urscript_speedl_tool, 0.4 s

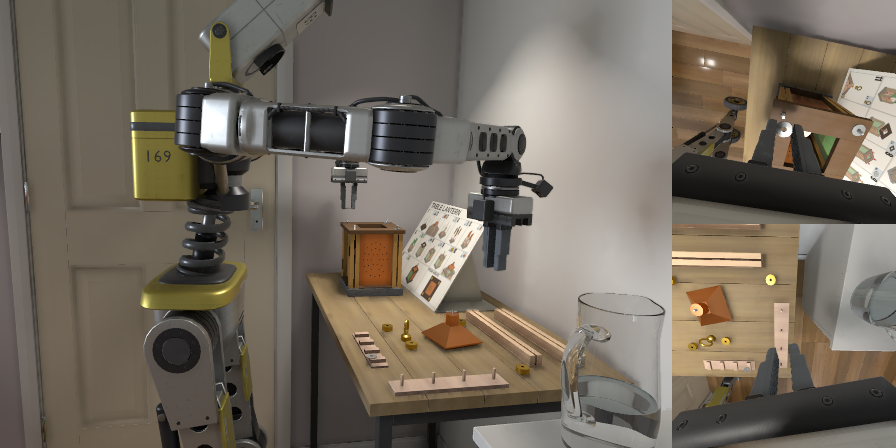R 288 184 832, 0 100 0, 42 0 -91, 16. L 42 159 1519, 0 100 0, 99 0 13, 20. Base. Camera 1199, 0 14 99, 100 -2 0

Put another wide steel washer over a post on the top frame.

speedl(in_tool([0.000, 0.000, 0.000, 0.00, 0.00, 0.00]), a=5) # right
rq_move(219) # right
speedl(in_tool([0.001, 0.000, 0.059, 0.00, 0.00, 0.00]), a=5) # left
rq_move(220) # left
set_base([0.000, 0.000, 0.000])
